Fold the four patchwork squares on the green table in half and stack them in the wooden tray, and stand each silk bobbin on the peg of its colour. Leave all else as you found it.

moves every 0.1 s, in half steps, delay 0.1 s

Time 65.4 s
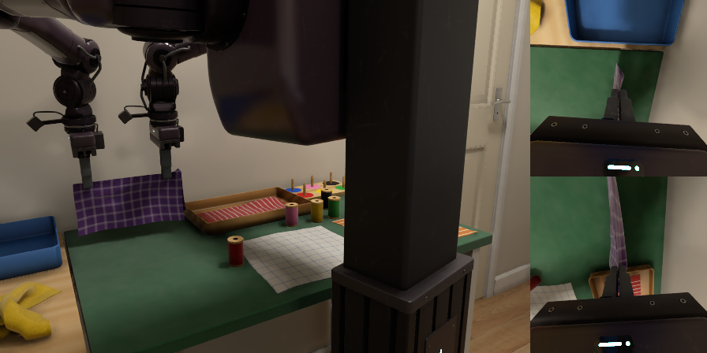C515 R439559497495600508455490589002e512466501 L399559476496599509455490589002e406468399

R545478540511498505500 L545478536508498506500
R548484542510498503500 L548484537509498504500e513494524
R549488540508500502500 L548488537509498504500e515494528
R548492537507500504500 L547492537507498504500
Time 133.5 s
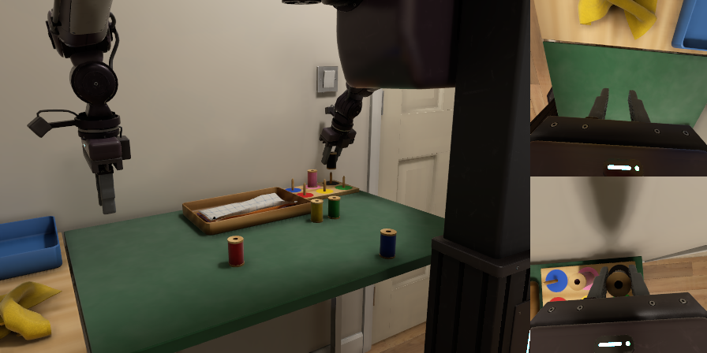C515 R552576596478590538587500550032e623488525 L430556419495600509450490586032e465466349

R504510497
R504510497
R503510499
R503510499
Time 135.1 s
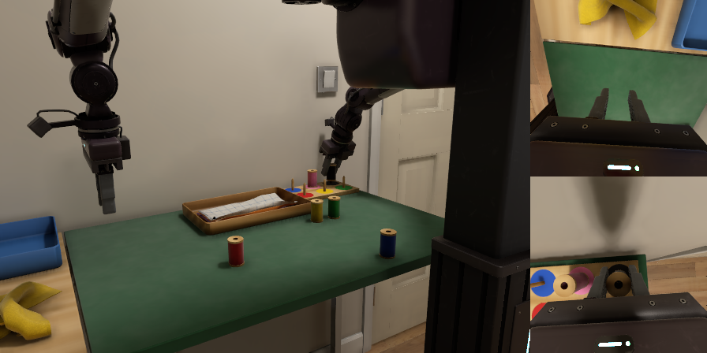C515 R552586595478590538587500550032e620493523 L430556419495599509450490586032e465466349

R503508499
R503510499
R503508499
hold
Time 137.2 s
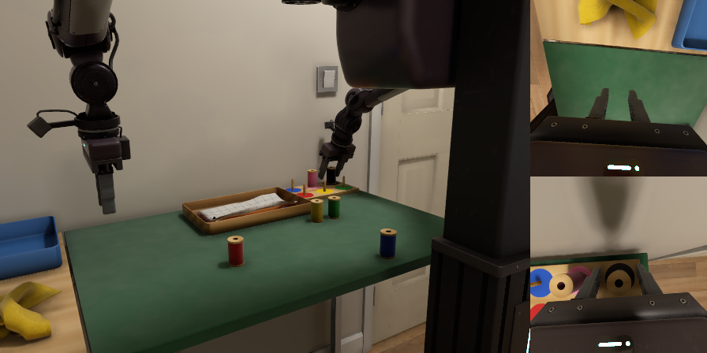C515 R552585594478590538586500550057e621493523 L430556419495600509450490586032e465466349

R520426470
R523432449500498500500
R522456424500494500500
R518480406500488500500e563488486
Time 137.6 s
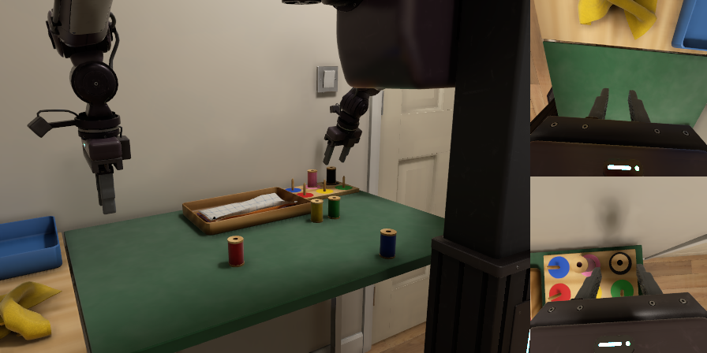C515 R556572584477590538585500552057e636488523 L431556419495599509450490586032e465466349

R515490398500484500500e555490485
R511494398498484499500e548492484
R511498396498482499500
R509498397500482500500
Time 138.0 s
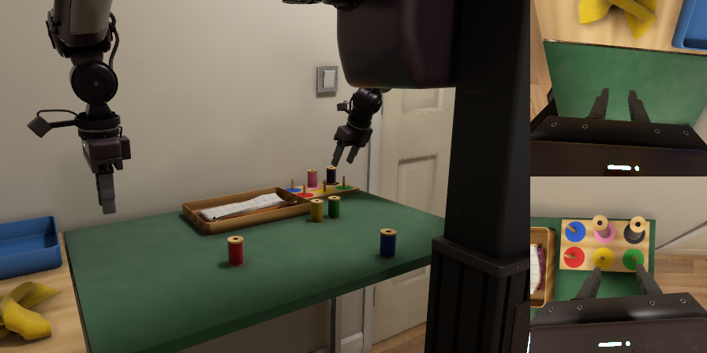C515 R559570561473590534578499562057e648486519 L430556419495599509450490586032e465466349

R509498397499482502500
R506500398497480501500
R506500398498480499500
R504500397500478500500e519496489
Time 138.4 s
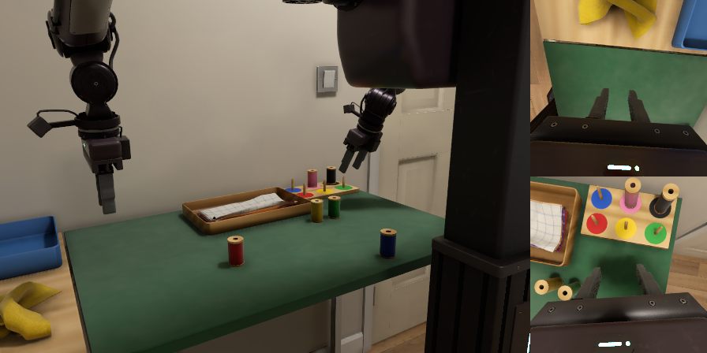C515 R560570539469590530569500573057e655486515 L431556419495599509450490586032e465466349

R503502396500478500500
R500502397500478500500
R500502397499476502500
R500502397499476502500
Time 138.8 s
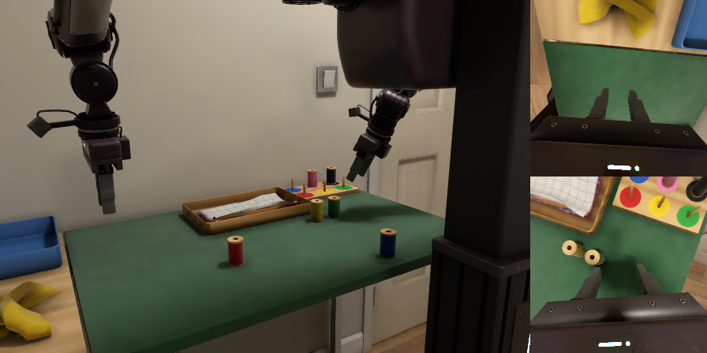C515 R560571516464590524555500584057e659487512 L430556419495600509450490586032e465466349

R500504397500476500500
R500504397500476500500e495512497
R500504397500478500500
R499504399500478500500
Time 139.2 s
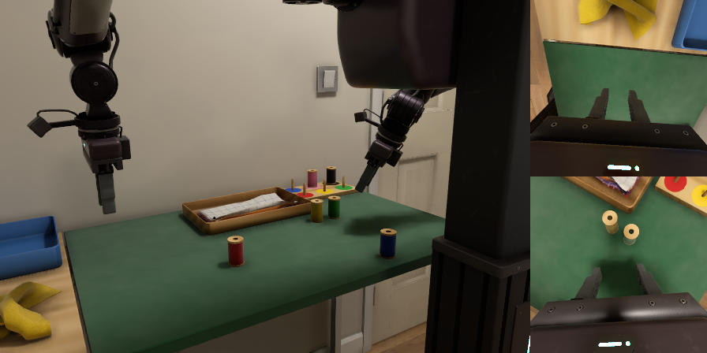C515 R559572494460590517539500592057e658490511 L430556419495599509450490586032e465466350

R502506398500478500500
R504506397499480502500
R504508397499482502500e485528495
R504512397499484502500e470530503
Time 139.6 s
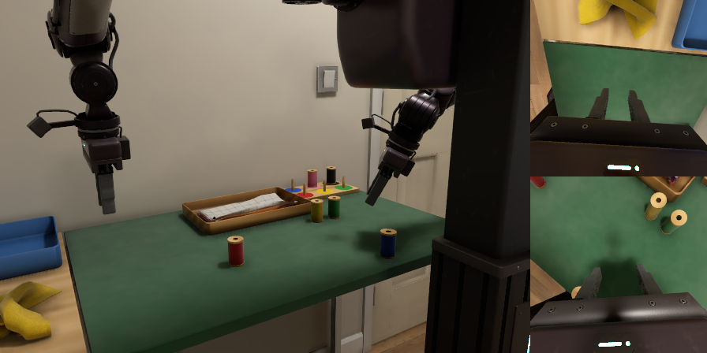C515 R560573471458590511525500597057e656496509 L431556419495599509450490586032e465466350

R505518400499484502500e447534512
R509534415500488500500
R507562450502492501500e454544493
R504576478e481538479
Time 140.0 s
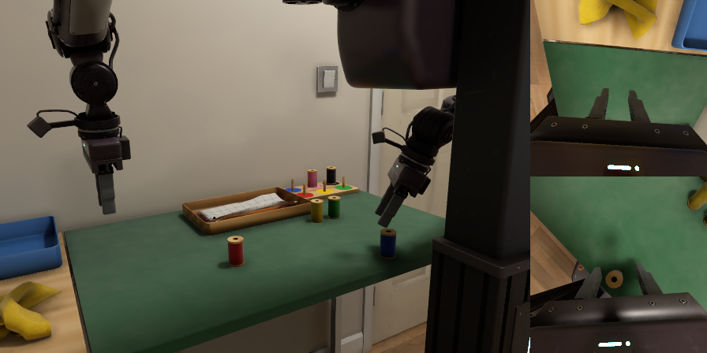C515 R560582454457590507515500599057e645505510 L430556419495600509450490586032e465466350

R506564492e491526482
R504542497e493514492
R502518501
R502504501
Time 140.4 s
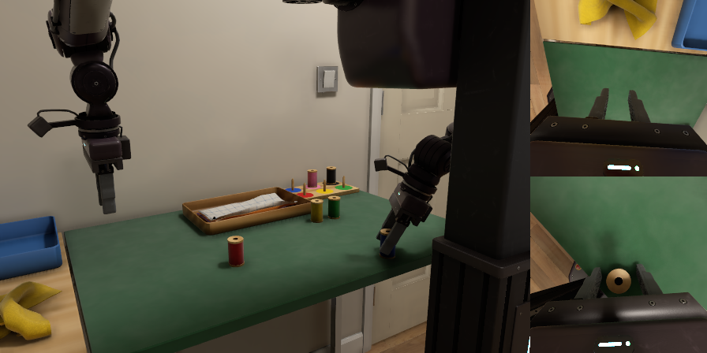C515 R561592453457590507515500599057e643509507 L431556419495599509450490586032e465466350

hold
hold
R503498499500500500496
hold
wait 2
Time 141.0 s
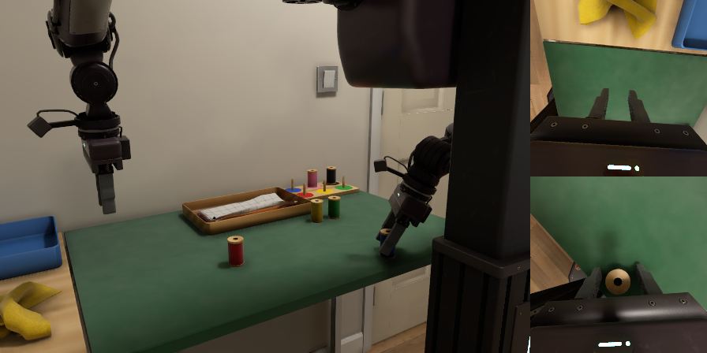C515 R561592453457590507515500599053e643509507 L430556419495600509450490586032e465466350

R501500498500500500496
hold
R504500497500500500496
hold
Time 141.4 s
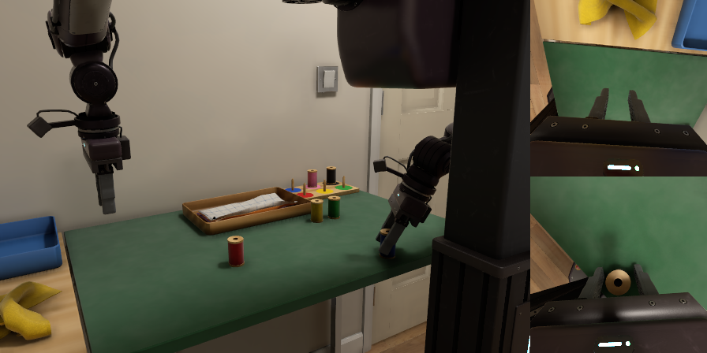C515 R561592453457590507515500599045e643509507 L430556419495600509450490586032e465466350

R503498499500500500496
hold
R503500499500500500496
R503500499
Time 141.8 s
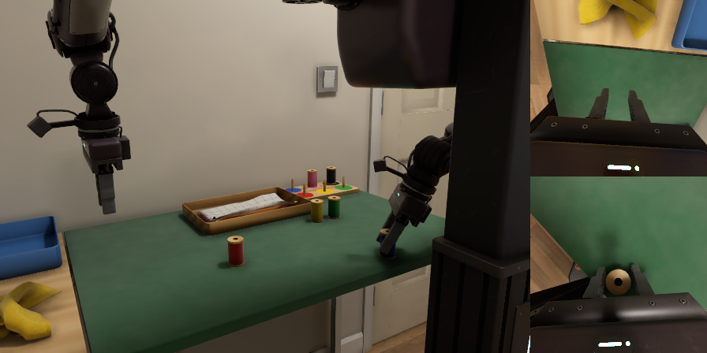C515 R561592453457590507515500599037e643509507 L430556419495599509450490586032e465466350

R503500499500500500496
hold
R503500499500500500496
hold
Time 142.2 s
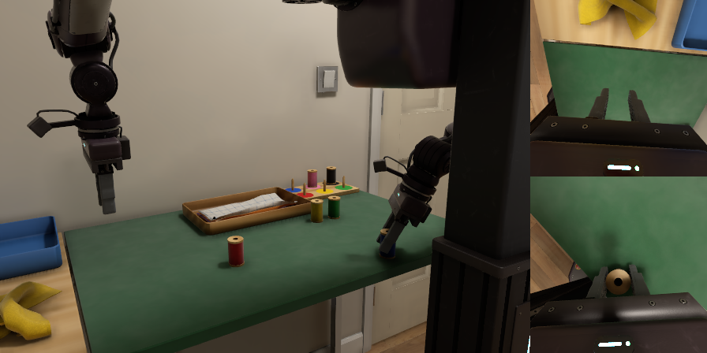C515 R561592453458590507515500599032e643509507 L430556419495599509450490586032e465466350

hold
hold
R503498499500500500496
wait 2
R500476504499500502500
R497450514501502503500
R492436534501508503500
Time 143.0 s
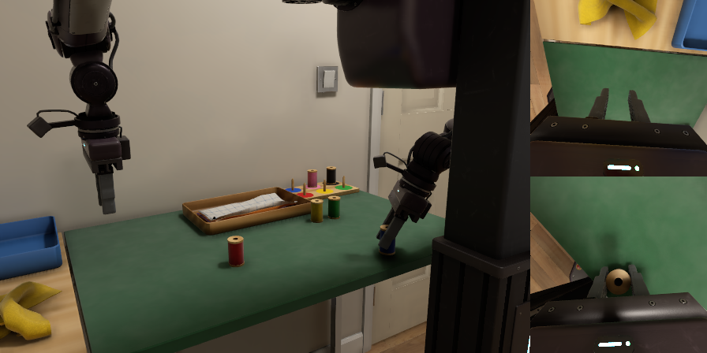C515 R560587454457590507516500599032e646507508 L430556419495599509450490586032e465466350

R485436553499512502500
R477446569500514500500
R475458581500518500500
R476470589500520500500e510502494
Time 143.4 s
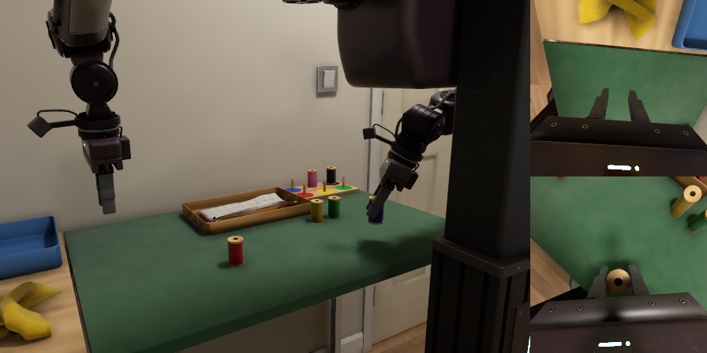C515 R555575469457590511527501596032e654502506 L431556419495599509450490586032e465466350

R477478591500520500500e490506502
R474484592501520498500e477512506
R472490591501522498500e470512512
R472496593500522500500e468508515
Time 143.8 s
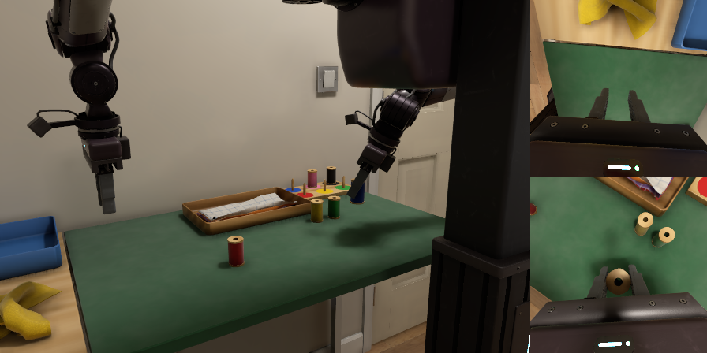C515 R549571489460590518542500591032e650504508 L430556419495599509450490586032e465466350

R472498593500522500500e468506515
R472498591500522500500e465504516
R472498591500522500500
R473498594500522500500
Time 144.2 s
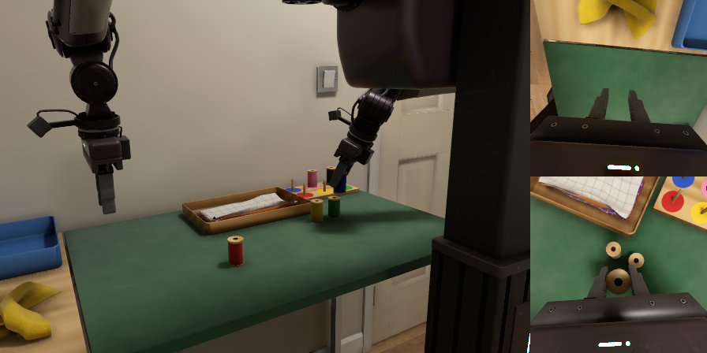C515 R542571510463590524556501583032e643505511 L430556419495600509450490586032e465466350

R472496591500524500500
R472498591500524500500
R472498591502522501500
R471496590502522501500e454494517
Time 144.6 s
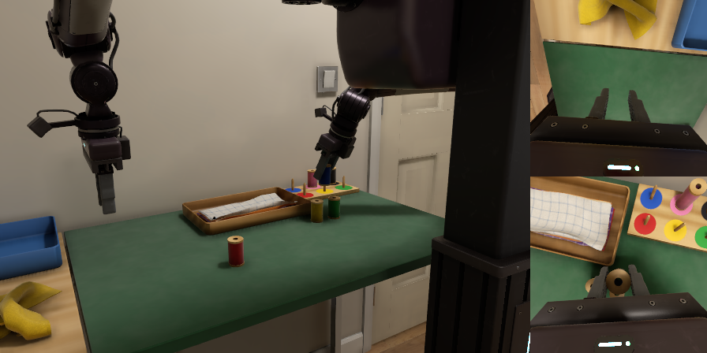C515 R535571531468590530570501571032e634506514 L430556419495600509450490586032e465466349

R471496590500520500500e448492519
R471498590500520500500e447492516
R471498590502518501500
R471496590502516501500
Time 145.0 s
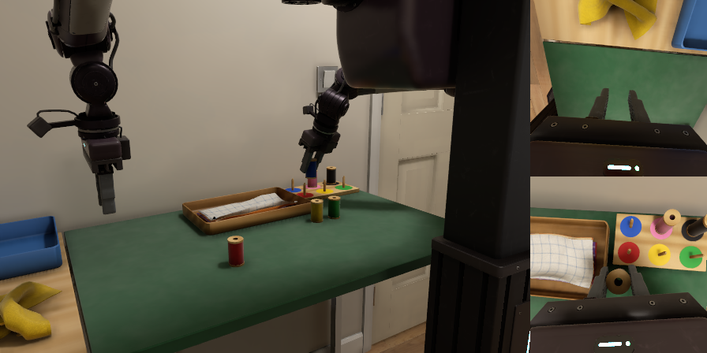C515 R528570551473590535580501560032e623504517 L430556419495599509450490586032e465466349

R471498590500516500500
R470506588500514500500
R469514581502510501500
R476518562502506501500
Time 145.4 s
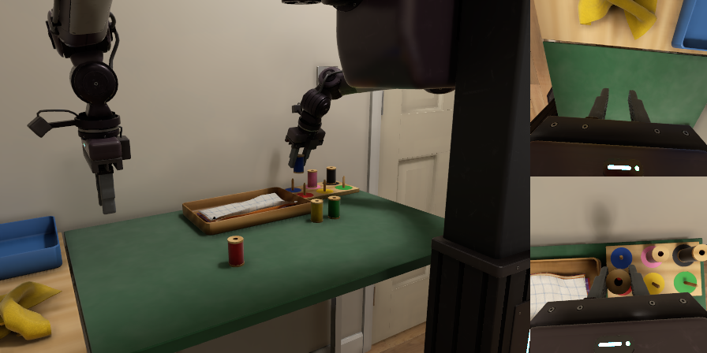C515 R521572570477590537586501551032e609501519 L430556419495600509450490586032e465466349

R485518539502504501500
R496512518
hold
hold
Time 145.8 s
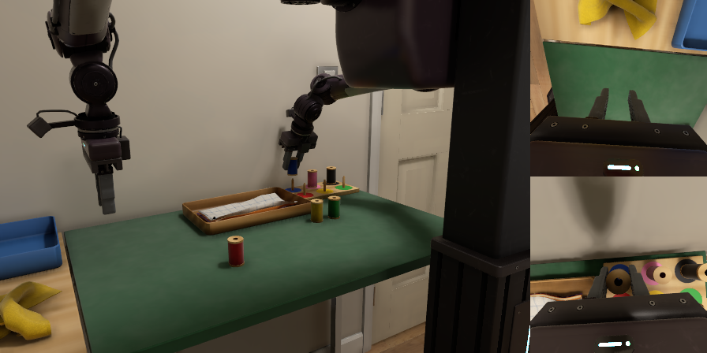C515 R518575576478590538587501550032e604500518 L430556419495599509450490586032e465466349

hold
hold
R502504496
R502508496499500497500
R502510496
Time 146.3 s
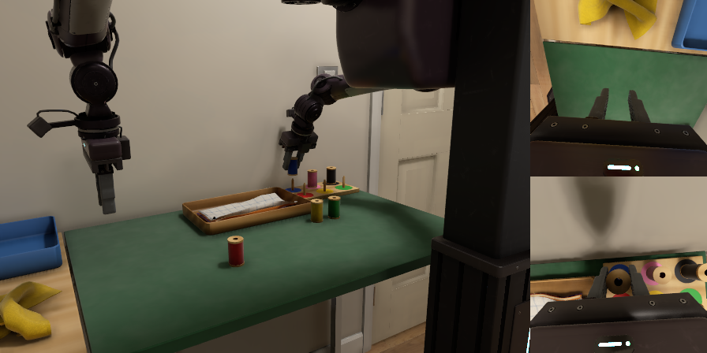C515 R518576576478590538587500550032e603500518 L430556419495600509450490586032e465466349

R503508499500500500500
R504510497
R504510500
R503510499
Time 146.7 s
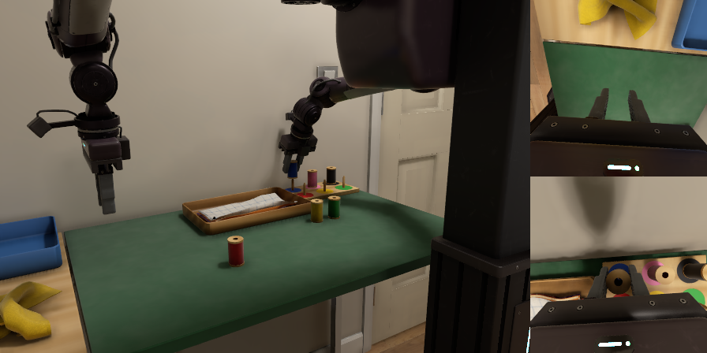C515 R518578575479590537587500550032e603501518 L430556419495599509450490586032e465466349

R504510497
R504510497
R503508499
R503508499
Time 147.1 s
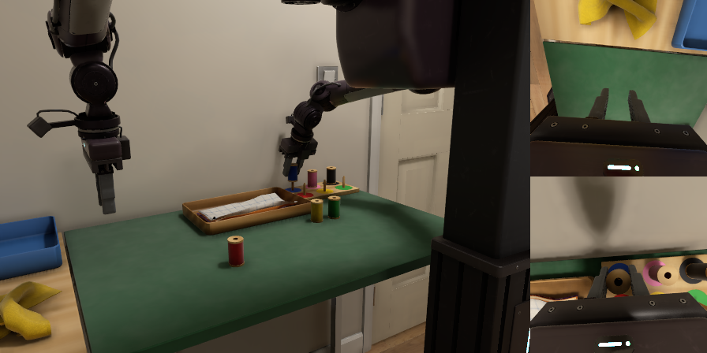C515 R518581576479590537587500550032e602502517 L430556419495599509450490586032e465466349

R503510499
R504510497
R502508496
R501508498
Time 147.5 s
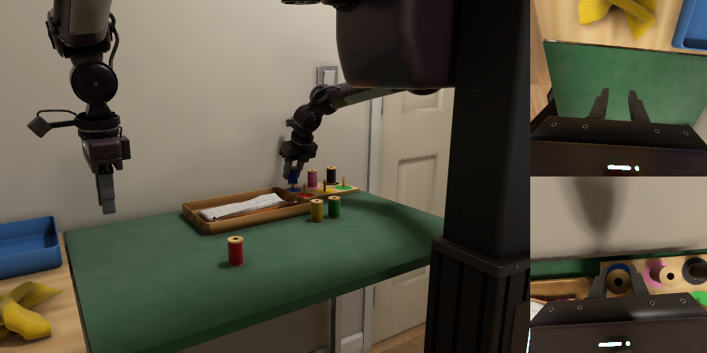C515 R519583575479590537587500550032e602502516 L430556419495600509450490586032e465466349

R503508499e488494501
R503510499
R503508499
R504510497
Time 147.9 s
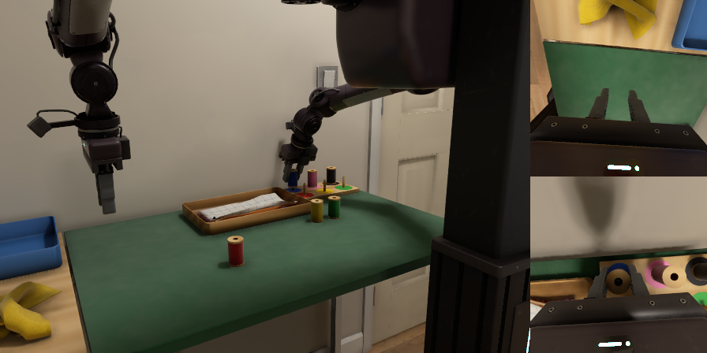C515 R518586576479590538587500550032e600502516 L430556419495599509450490586032e465466349

R504510500
R503510499
R502508496
hold
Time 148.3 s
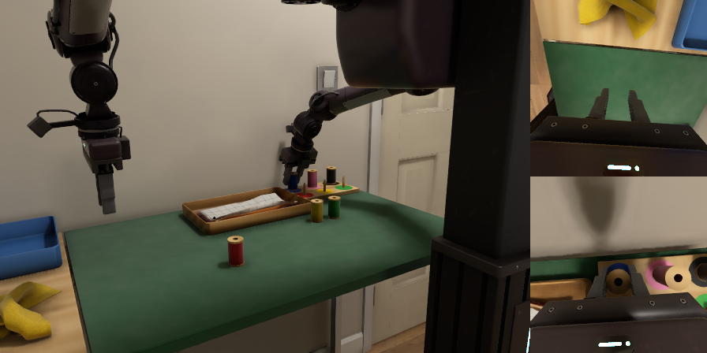C515 R518588576479590538587500550032e599503516 L430556419495599509450490586032e465466349

R504502497
R503498499
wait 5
R503498499500500500522
hold
hold
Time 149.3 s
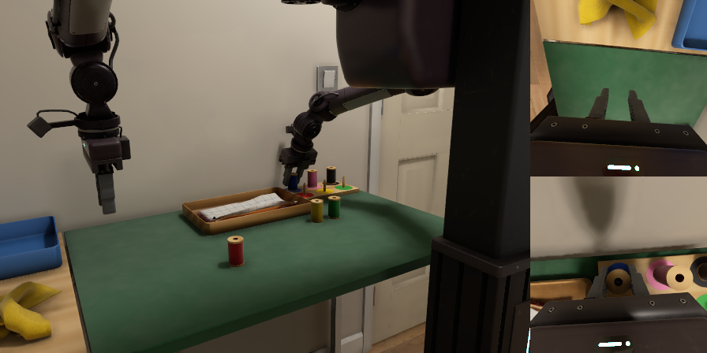C515 R518588576479590537587500550032e599503516 L430556419495599509450490586032e465466349

hold
hold
hold
hold
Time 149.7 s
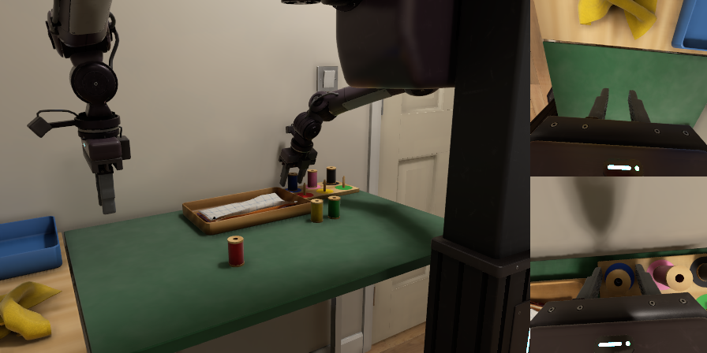C515 R518588576479590537587500550054e599502516 L430556419495599509450490586032e465466349

hold
R504486496
R507464490
R513442482
R521426472
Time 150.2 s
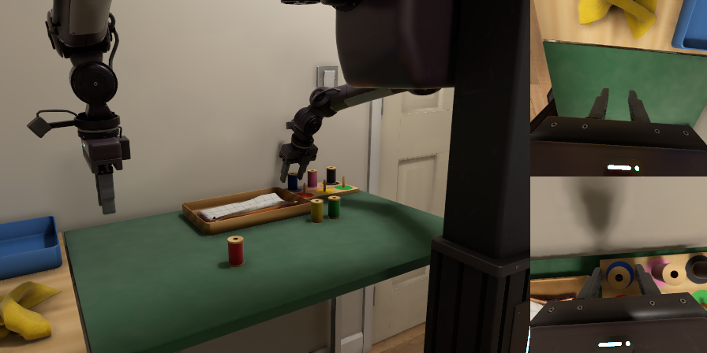C515 R519581574479590538587500550054e604502517 L430556419495600509450490586032e465466349

R527436455500494500500
R535466435500486500500
R538490427500476500500e567504500
R537498431500470500500
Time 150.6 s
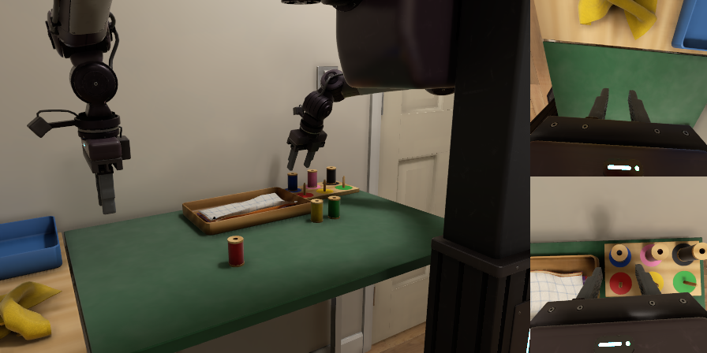C515 R526572561475590536581500559054e618503518 L430556419495599509450490586032e465466349

R530498439499466502500
R526500444498464499500
R522500446500464500500
R521500448500466500500
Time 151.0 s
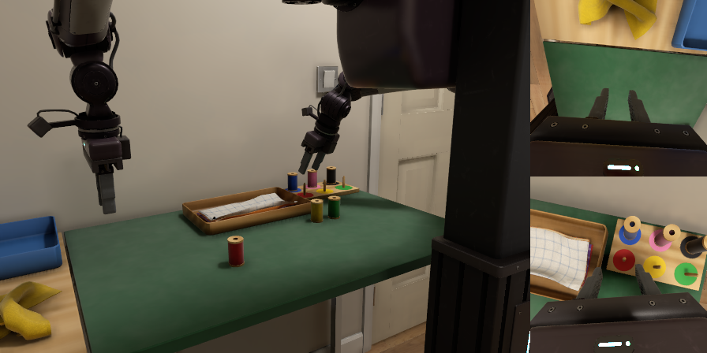C515 R531572549466590528563500578054e630502517 L430556419495600509450490586032e465466349

R522498451500466500500
R521498453499466502500
R520500452499466502500
R518498451500466500500
